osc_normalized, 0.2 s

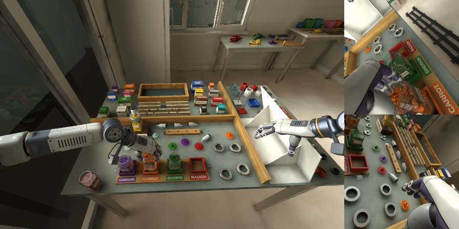R 400 -400 243, 0 0 -100, 71 71 0, 96, tips 15 -12 123, 21 106 124, 4 106 125, -13 107 122, -28 104 102. L 424 89 117, 0 0 -100, 0 100 0, 50, tips 15 -13 125, 21 -78 126, 4 -78 126, -12 -75 121, -28 -72 109. Base. Camera 131 -3 699, 70 -3 -72, -4 -100 0

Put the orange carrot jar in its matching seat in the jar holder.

[0.000, 0.000, 0.000, 0.000, 0.000, 0.000, -1.00, 0.000, 0.000, 0.000, 0.000, 0.000, 0.000, 0.000, 0.000, 0.000, 0.000, 0.000, 0.000, 0.000, 0.000, 0.000, 0.001, -0.005, -0.104, 0.000, 0.000, -0.007, 0.26, -0.006, 0.057, 0.022, 0.002, -0.028, 0.012, 0.002, -0.012, 0.006, 0.000, -0.008, 0.004, 0.000, 0.000, 0.000, 0.000, 0.000, 0.000]
